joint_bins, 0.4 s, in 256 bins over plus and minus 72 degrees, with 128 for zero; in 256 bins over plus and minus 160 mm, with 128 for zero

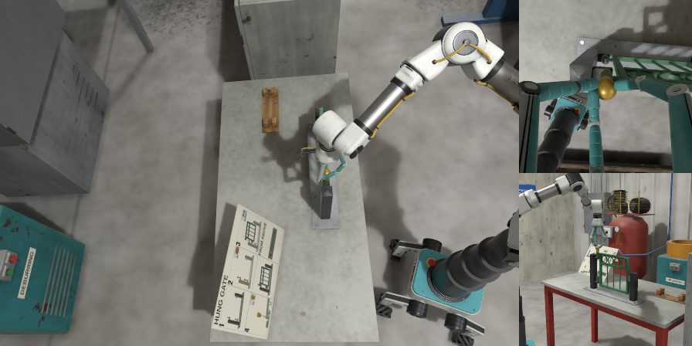R joints 118 15 -125 91 118 -64 155, 617 -34 330, 1 0 -100, -7 -100 -1, 21, tips 0 -17 197, 14 12 197, -10 -13 191. Torso joints 471. Base. Camera 480 508 1554, 26 -35 -90, -92 -37 -13

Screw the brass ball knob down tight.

128 128 129 128 127 128 124 70 128 122 130 135 128 130 118 146 133 128 128 128 128
